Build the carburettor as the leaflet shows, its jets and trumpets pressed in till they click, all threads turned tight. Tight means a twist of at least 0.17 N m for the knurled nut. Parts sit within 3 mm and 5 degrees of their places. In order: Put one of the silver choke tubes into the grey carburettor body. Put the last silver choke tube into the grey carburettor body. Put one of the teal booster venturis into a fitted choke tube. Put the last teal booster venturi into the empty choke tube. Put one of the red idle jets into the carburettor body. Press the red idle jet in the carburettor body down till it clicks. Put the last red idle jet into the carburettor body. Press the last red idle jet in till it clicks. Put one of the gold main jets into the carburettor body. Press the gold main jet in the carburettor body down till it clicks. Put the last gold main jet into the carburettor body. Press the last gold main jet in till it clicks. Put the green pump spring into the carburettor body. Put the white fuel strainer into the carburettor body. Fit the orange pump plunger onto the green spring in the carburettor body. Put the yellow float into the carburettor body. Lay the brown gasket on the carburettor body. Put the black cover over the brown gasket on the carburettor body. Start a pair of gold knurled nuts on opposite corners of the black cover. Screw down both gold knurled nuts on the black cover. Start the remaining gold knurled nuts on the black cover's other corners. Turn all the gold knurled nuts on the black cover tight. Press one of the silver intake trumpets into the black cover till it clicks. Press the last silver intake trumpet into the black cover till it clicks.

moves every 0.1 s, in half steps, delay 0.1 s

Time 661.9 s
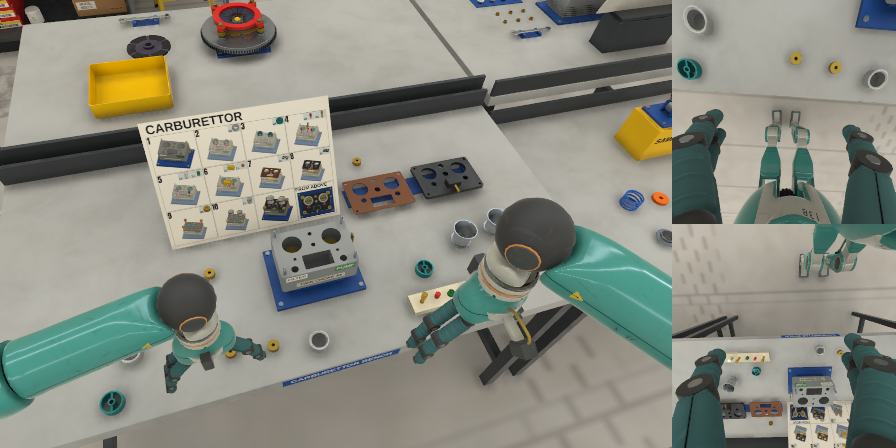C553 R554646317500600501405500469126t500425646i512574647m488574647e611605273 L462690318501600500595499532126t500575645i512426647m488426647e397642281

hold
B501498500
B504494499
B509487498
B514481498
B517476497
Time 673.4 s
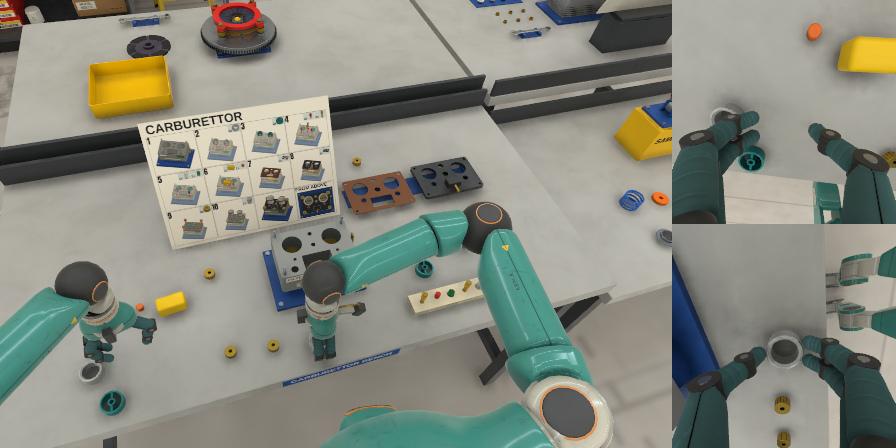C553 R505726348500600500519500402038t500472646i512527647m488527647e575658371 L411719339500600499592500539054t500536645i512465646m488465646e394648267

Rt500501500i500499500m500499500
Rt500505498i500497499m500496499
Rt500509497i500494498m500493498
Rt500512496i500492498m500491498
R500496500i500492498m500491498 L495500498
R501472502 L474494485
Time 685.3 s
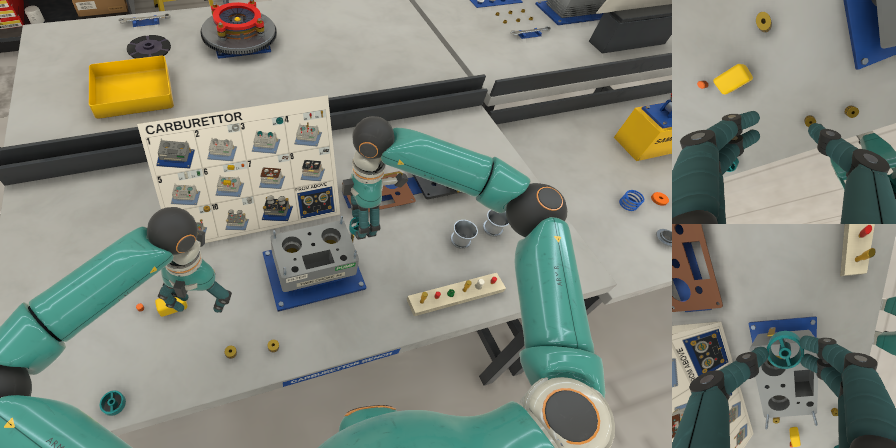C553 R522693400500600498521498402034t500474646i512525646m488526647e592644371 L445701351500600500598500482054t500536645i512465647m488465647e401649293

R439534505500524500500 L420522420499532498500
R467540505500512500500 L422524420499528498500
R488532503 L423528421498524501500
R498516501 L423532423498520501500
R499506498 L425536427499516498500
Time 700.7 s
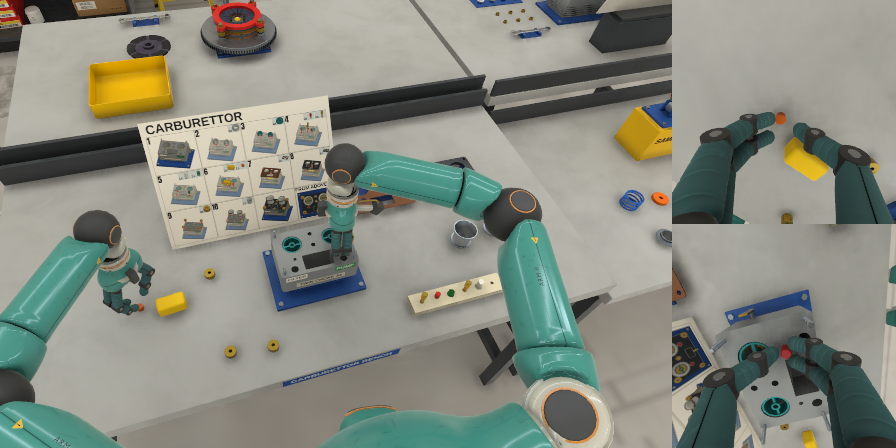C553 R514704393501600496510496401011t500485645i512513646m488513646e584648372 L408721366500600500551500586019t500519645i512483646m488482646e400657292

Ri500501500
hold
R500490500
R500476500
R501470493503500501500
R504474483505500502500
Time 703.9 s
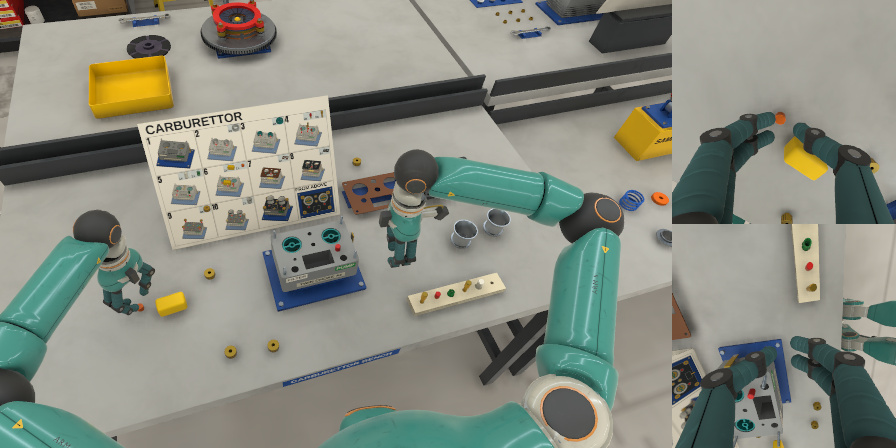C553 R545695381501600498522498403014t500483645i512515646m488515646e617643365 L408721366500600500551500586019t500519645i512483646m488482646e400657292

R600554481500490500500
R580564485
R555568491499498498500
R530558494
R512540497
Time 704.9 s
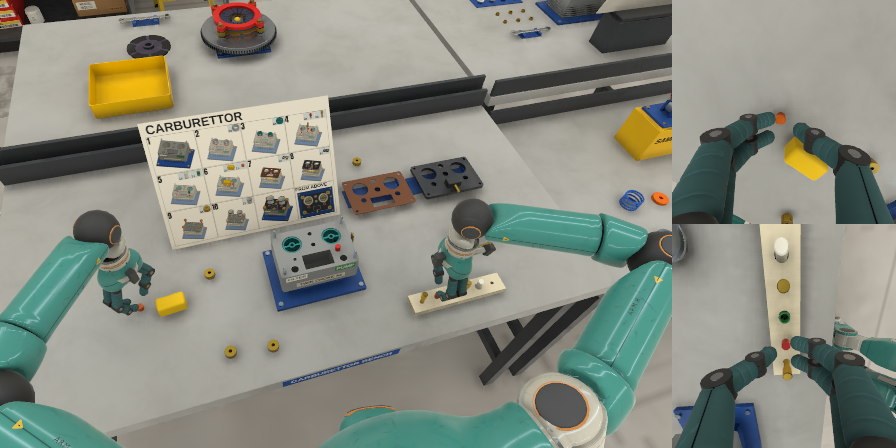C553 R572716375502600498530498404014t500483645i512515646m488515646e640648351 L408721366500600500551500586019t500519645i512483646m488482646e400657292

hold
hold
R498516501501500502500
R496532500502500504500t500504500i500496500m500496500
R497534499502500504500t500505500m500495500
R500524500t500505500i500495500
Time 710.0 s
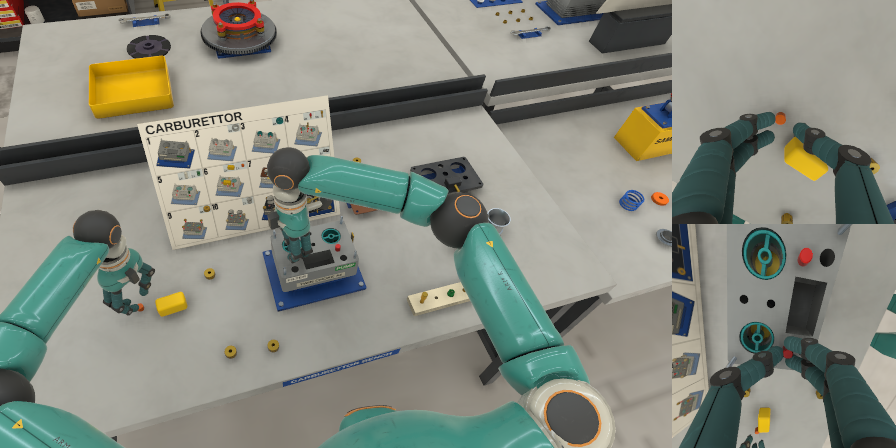C553 R490701386502600496549496413000t500491645i512508647m488509647e560648368 L408721366500600500551500586019t500519645i512483646m488482646e400657292

R500510500
R500506500
R500502500
hold
hold
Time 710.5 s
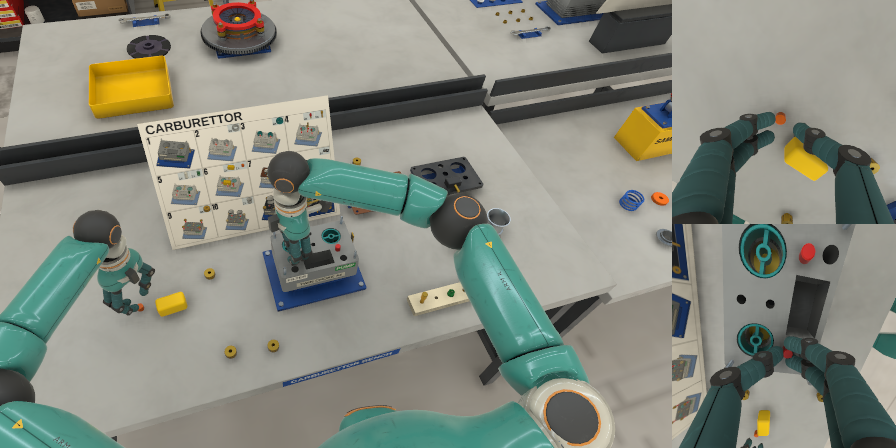C553 R490703386502600496549496413000t500491645i512508647m488509647e560649368 L408721366500600500551500586019t500519645i512483646m488482646e400657292

Rt500503499i500498499m500497499
Rt500499499i500501499m500501499
R500500500t500494500i500505500m500505500
Rt500493500i500506500m500506500
Ri500506500m500506500
Ri500505500
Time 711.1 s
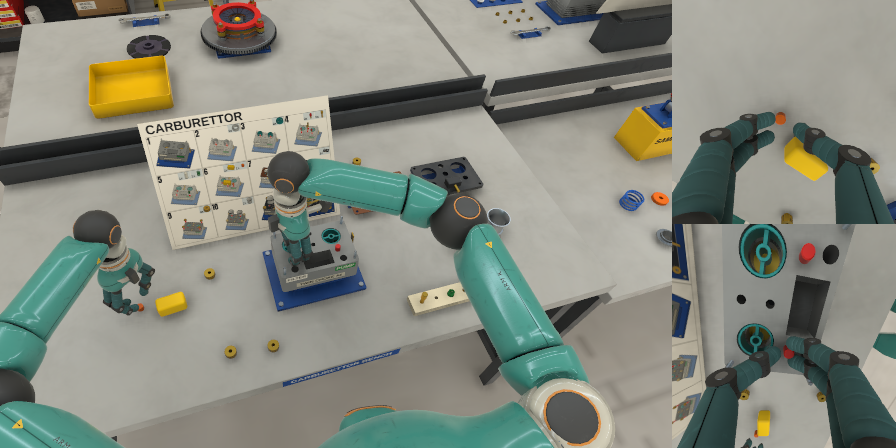C553 R490703386502600496549496413010t500485645i512513647m488513647e560649368 L408721366500600500551500586019t500519645i512483646m488482646e400657292

Ri500502500m500501500
hold
Ri500499500
hold
R500492500
R500478500
R504472494
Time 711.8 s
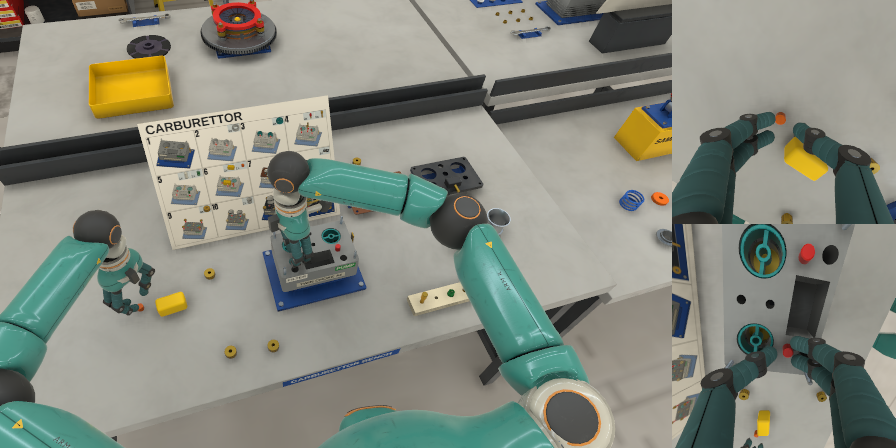C553 R490703386502600496549496413014t500484645i512515646m488515647e560649368 L408721366500600500551500586019t500519645i512483646m488482646e400657292

R511476485503500501500
R515488479505502502500
R513500479506500504500
R511510485
R505516491
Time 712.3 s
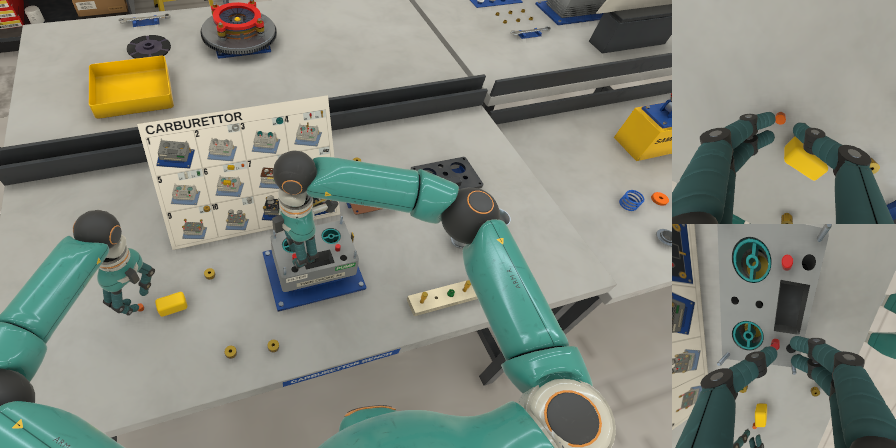C553 R493698382500600500549500413014t500484645i512515646m488515647e566647369 L408721366500600500551500586019t500519645i512483646m488482646e400657292

R501518497
R498518501
R498518501
R500524500
R502526499
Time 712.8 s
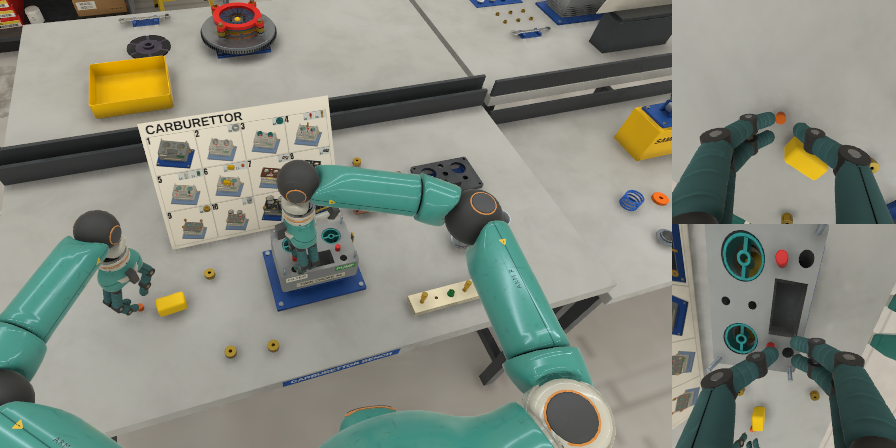C553 R493701381500600500549501413012t500486644i512515646m488515647e566648369 L408721366500600500551500586019t500519645i512483646m488482646e400657292

Rt500497502
R503524497497500497500t500496503
Rt500495504
Rt500494504
Rt500494504
Rt500493504
R501516497t500493504
R501500497493498494500t500492504
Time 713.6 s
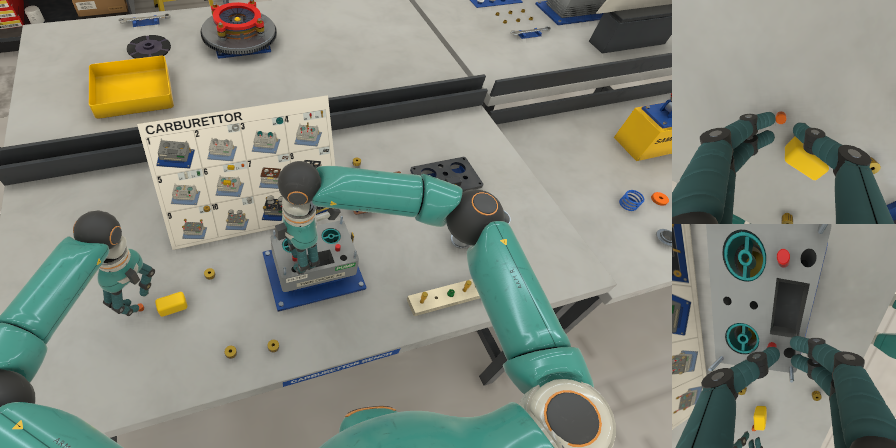C553 R493701381499600502548502413011t500487644i512515646m488515647e567648369 L408721366500600500551500586019t500519645i512483646m488482646e400657292

R508478499493498494500t500492504
R515454500
R544446502499502498500t500501499
R584460500499506498500t500504498e584474509
R616480503500508500500t500505498e612484510
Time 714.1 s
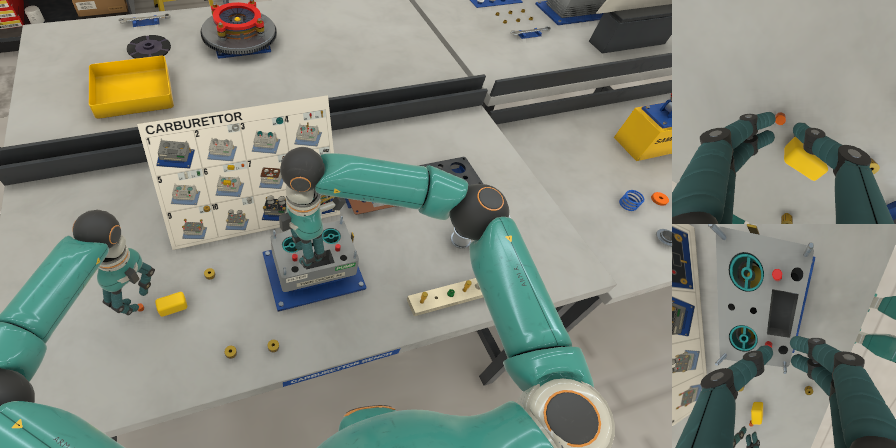C553 R500692381502600499548498412018t500480648i512515646m488515647e575642370 L408721366500600500551500586019t500519645i512483646m488482646e400657292

R624496503500508500500e624496503
R626508502497508499500e621500494
R624514501497510499500
R624520501499512498500t500500499
R624522501500510500500
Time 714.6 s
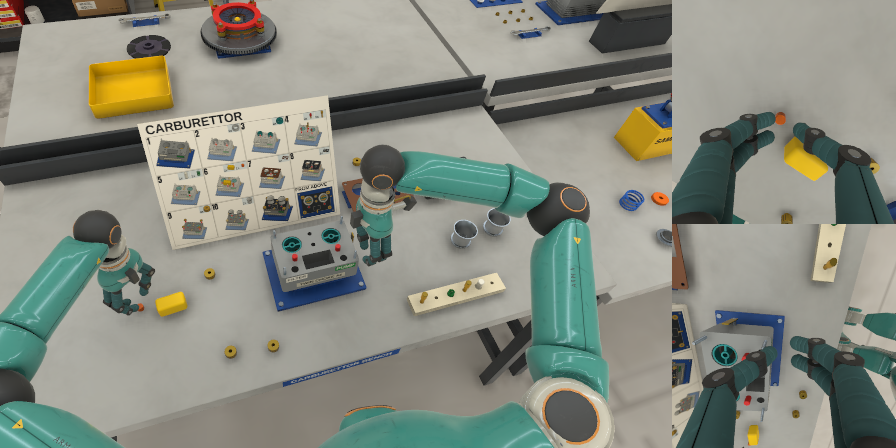C553 R531692381501600498541498409014t500484646i512515646m488515647e603642369 L408721366500600500551500586019t500519645i512483646m488482646e400657292

R622526502500510500500
R620530503499510498500
R619534501497508499500
R617538502497506499500
R607542502500504500500
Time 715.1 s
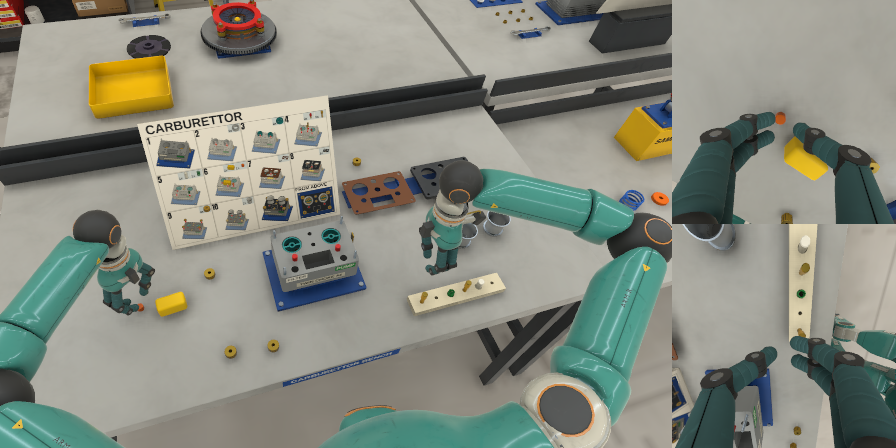C553 R565700381501600498532498405014t500484645i512515646m488515647e634644355 L408721366500600500551500586019t500519645i512483646m488482646e400657292

R591546502500504500500
R565542501
R537534500
R515524500
R507514501
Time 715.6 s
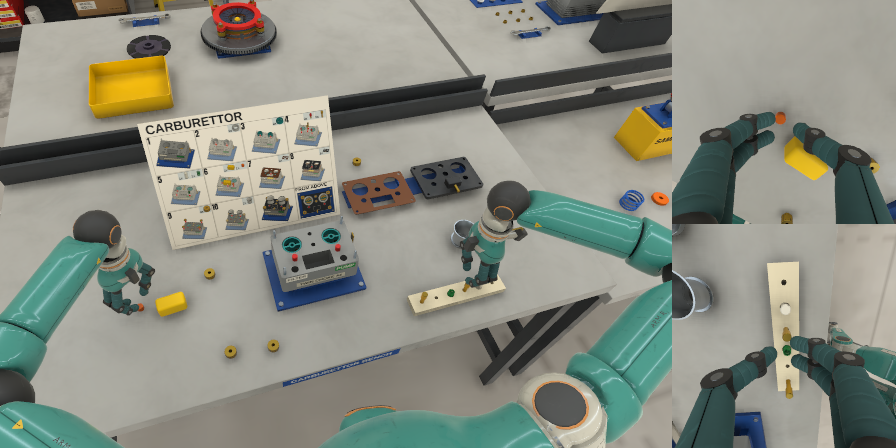C553 R588711381501600498530498405014t500484645i512515646m488515647e648643341 L408721366500600500551500586019t500519645i512483646m488482646e400657292

R503506501
hold
hold
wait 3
R499516498503500501500
R499532498503500503500t500504500i500496500m500495500
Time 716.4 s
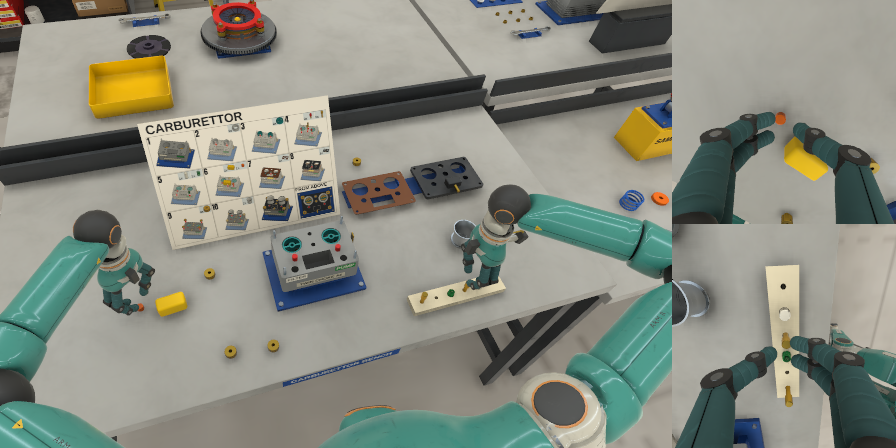C553 R588713381501600498530498405014t500484645i512515646m488515647e648644340 L408721366500600500551500586019t500519645i512483646m488482646e400657292

R499534498i500495500
R499526498t500504500i500495500m500494500e497500503
R500514500t500504500i500495500m500494500
Rt500504500i500495500m500494500
Rt500501500i500499500m500498499
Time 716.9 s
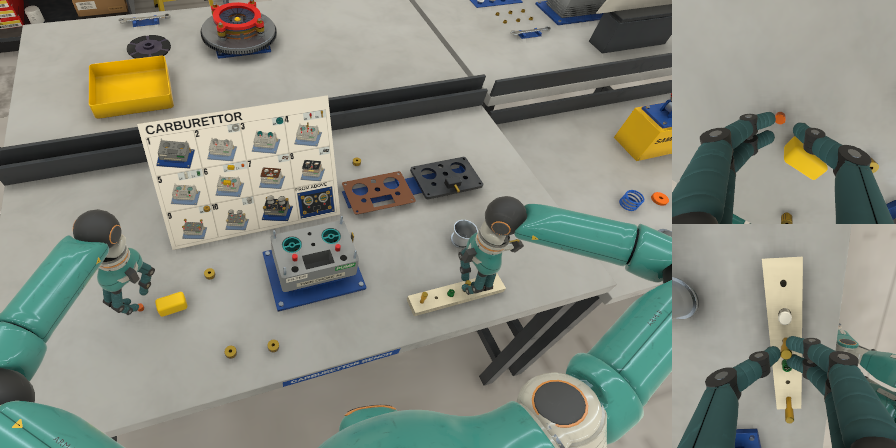C553 R588719381500600500530500404005t500488645i512510647m488510647e648644341 L408721366500600500551500586019t500519645i512483646m488482646e400656292

Rt500503498i500498498m500497498
Rt500504498
Rt500505498i500496499m500496499
R499496498i500496499
R500476500
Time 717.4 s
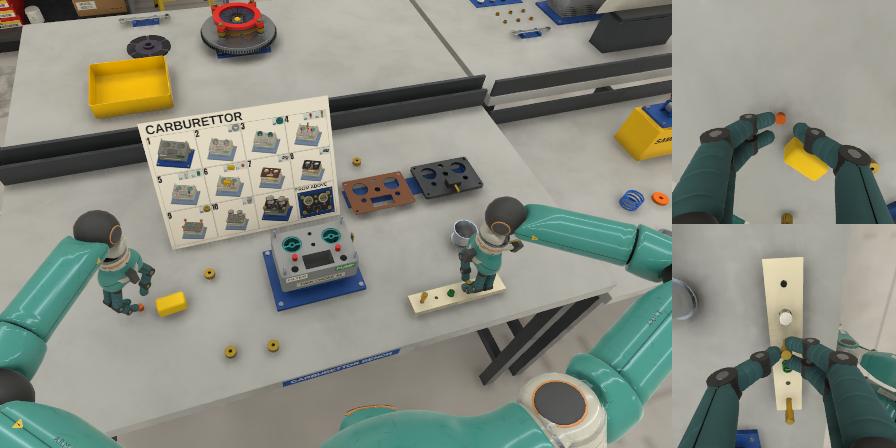C553 R588719381500600499530499404003t500489645i512509646m488508647e648644341 L408721366500600500551500586019t500519645i512483646m488482646e400656292

R496454502
R478438505
R454428510
R425432518
R406444523
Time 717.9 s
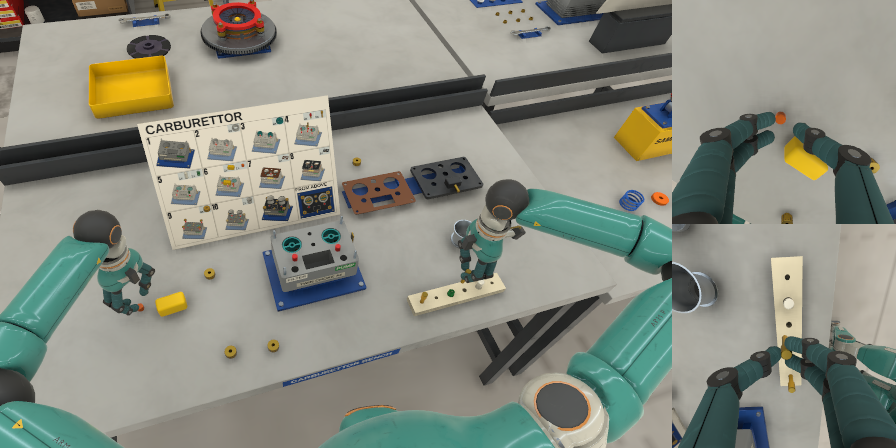C553 R581704382500600500529500404002t500489645i512509647m488508647e643643346 L408721366500600500551500586019t500519645i512483646m488482646e400656292

R396456525499500498500e415500573
R392462527
R391468525499500498500
R389474526
R388480526498500501500
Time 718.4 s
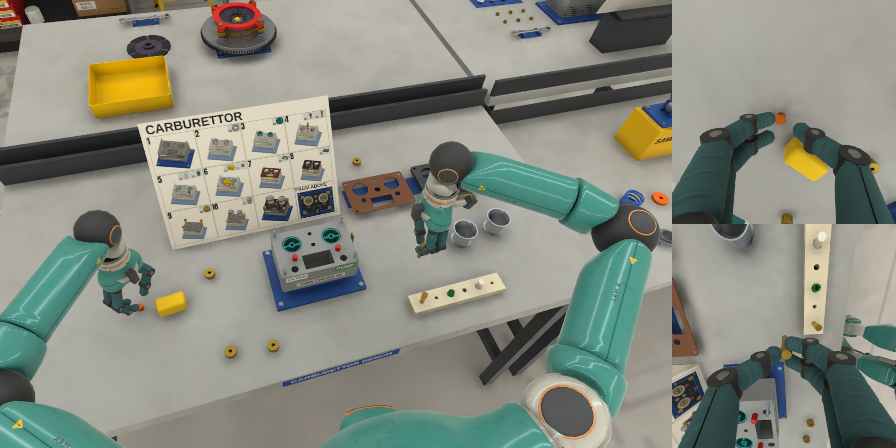C553 R555694389501600498529498404002t500489645i512509647m488508647e622643362 L408721366500600500551500586019t500519645i512483646m488482646e400657292

R388484526498502501500
R388488526
R387492525500500500500
R387496525
R389500526500500500500
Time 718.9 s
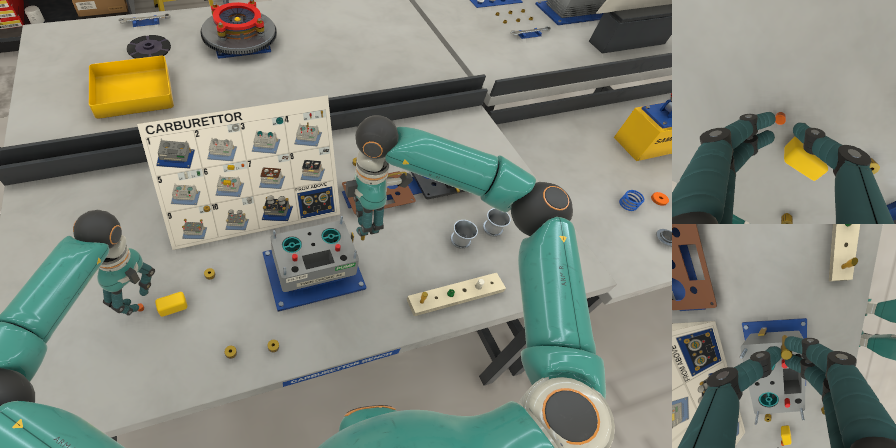C553 R523690397501600497529496404002t500489645i512509647m488508647e590643371 L408721366500600500551500586019t500519645i512483646m488482646e400657292

R403506522500500500500
R421512517
R448516515501500502500
R470518510
R487512505
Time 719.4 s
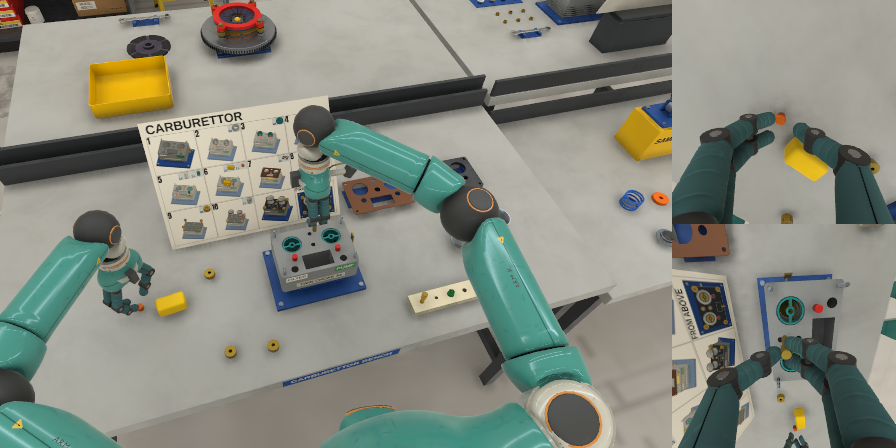C553 R500692402502600496529495404002t500489645i512509647m488508647e562644368 L408721366500600500551500586019t500519645i512483646m488482646e400657292

hold
hold
hold
Rm500495498
hold
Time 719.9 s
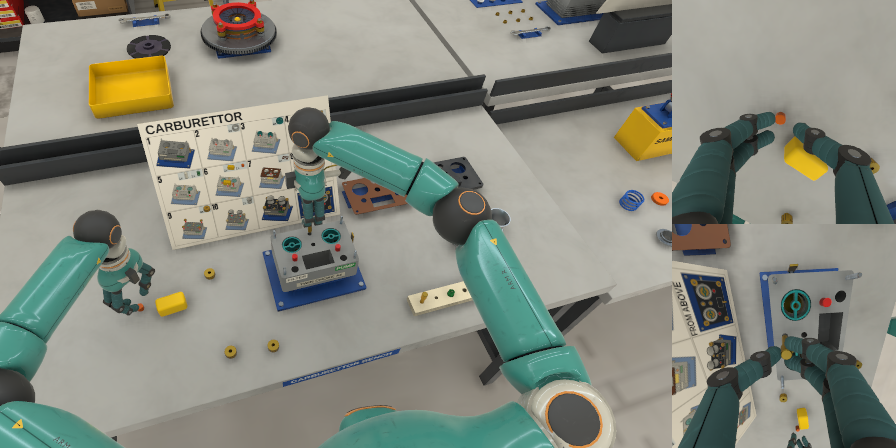C553 R498694403501600496529496404002t500489645i512509647m488508647e560645367 L408721366500600500551500586019t500519645i512483646m488482646e400657292

hold
R502502499
R501504497500498504500
R501506497
R502504499
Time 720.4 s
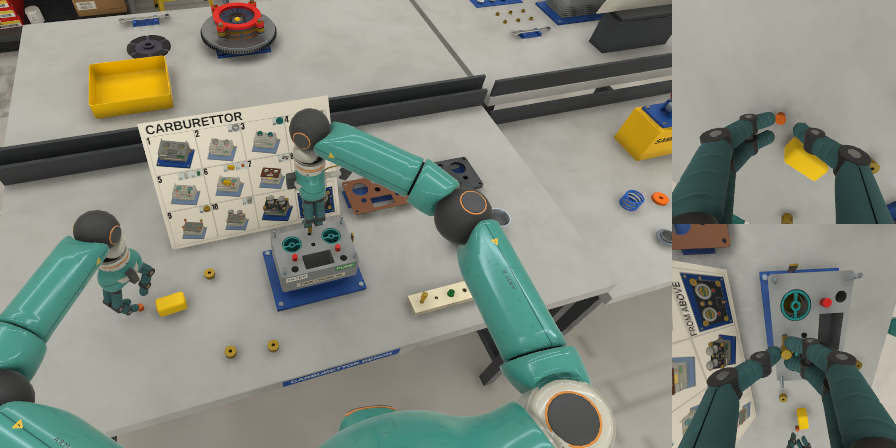C553 R498694403500600496530497405002t500489645i512509647m488508647e562645368 L408721366500600500551500586019t500519645i512483646m488482646e400657292

R500506500
R500508500
R500510500
R500510500
R500512500
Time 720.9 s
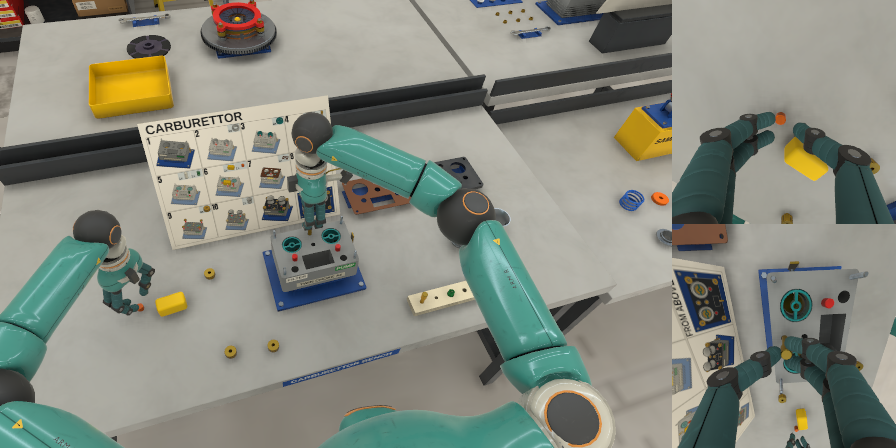C553 R498696403499600496530496405002t500489645i512509647m488508647e562646368 L408721366500600500551500586019t500519645i512483646m488482646e400657292

R500512500
R500512500
R500510500
R500510500
R500510500
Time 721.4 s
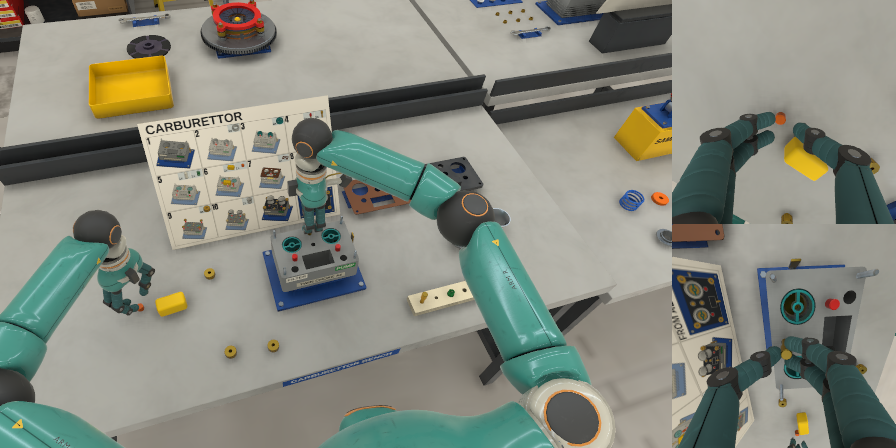C553 R498699403499600496530496405002t500489645i512509647m488508647e563648368 L408721366500600500551500586019t500519645i512483646m488482646e400657292

R500512500
R500510500
R500510500
R500512500
R500510500
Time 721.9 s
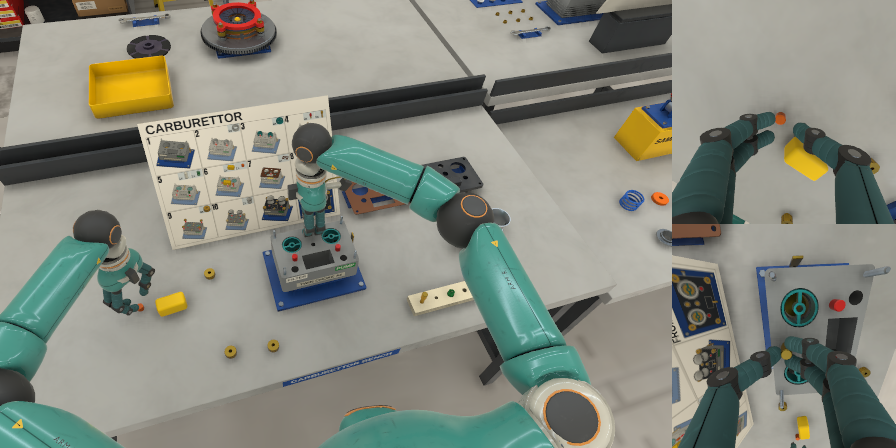C553 R498702403499600496530497405002t500489645i512509647m488508647e563650369 L408721366500600500551500586019t500519645i512483646m488482646e400657292

hold
Rt500504499m500496498
Rt500503499i500497499
hold
Rt500502499i500499499m500498499
Rt500501500i500499500m500500501
Rt500499500i500502500m500502500
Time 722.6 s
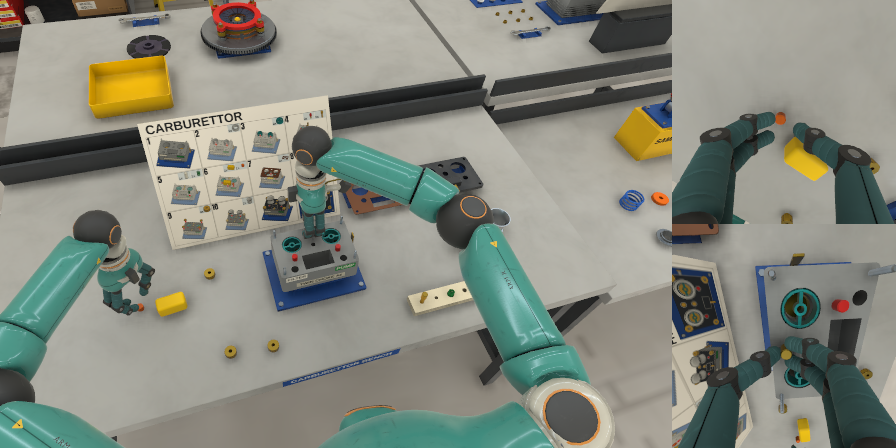C553 R498704403499600496530497405003t500488645i512509647m488508647e563650369 L408721366500600500551500586019t500519645i512483646m488482646e400657292

Rt500497500i500503500m500503500
Rt500496500i500504500m500504500
Rt500496500i500504500m500504500
Rt500498500
Ri500502500m500504499
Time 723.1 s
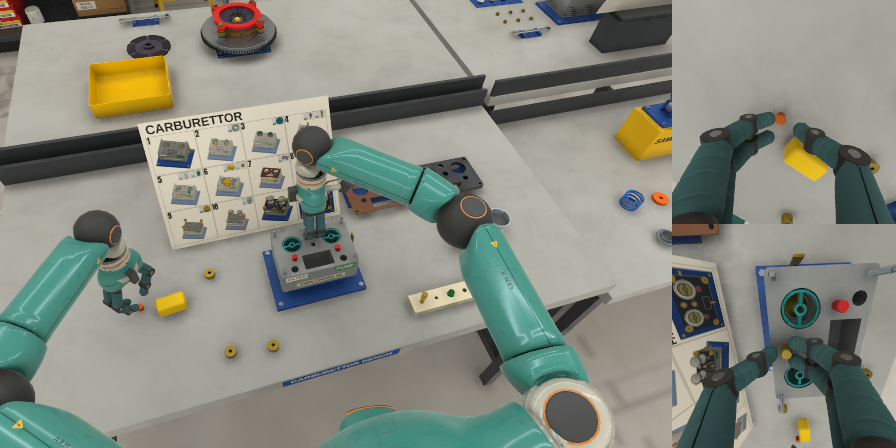C553 R498703403500600496530497405012t500484646i512513647m488513647e563650369 L408721366500600500551500586019t500519645i512483646m488482646e400657292

Rm500502499
hold
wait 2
R500492500
R500478500
R502470495
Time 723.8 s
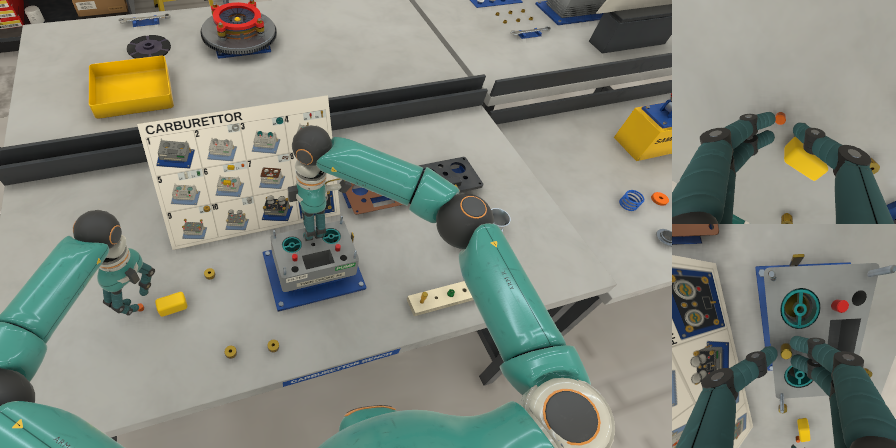C553 R498703403500600496530496405014t500484646i512515647m488515646e563650369 L408721366500600500551500586019t500519645i512483646m488482646e400657292

R505472487503500501500
R508482482504500500500
R508498477506500500500
R506510483
R503516492
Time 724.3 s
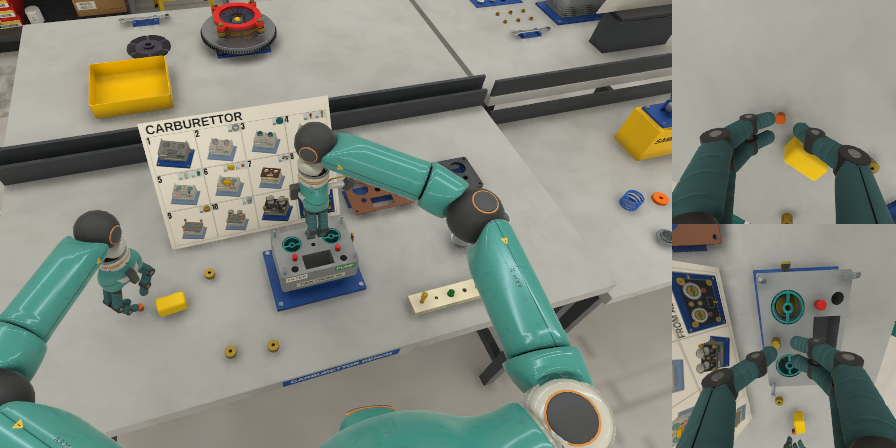C553 R500697399499600499530500405014t500484646i512515647m488515646e567647369 L408721366500600500551500586019t500519645i512483646m488482646e400657292

R500518500
R500518500
R499518498
R499526498
R499528498
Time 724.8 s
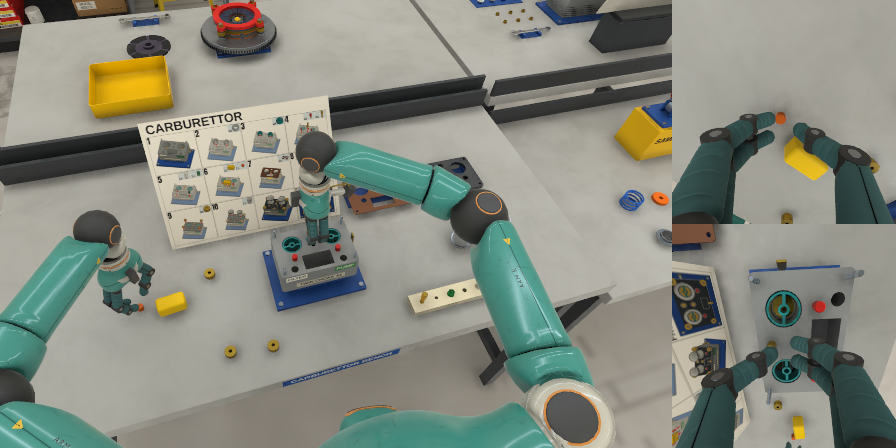C553 R500700398499600501530501404013t500485645i512515647m488515646e569648370 L408721366500600500551500586019t500519645i512483646m488482646e400657292

R501526497t500498501
R501524497497500497500t500497502
hold
Rt500496503
hold
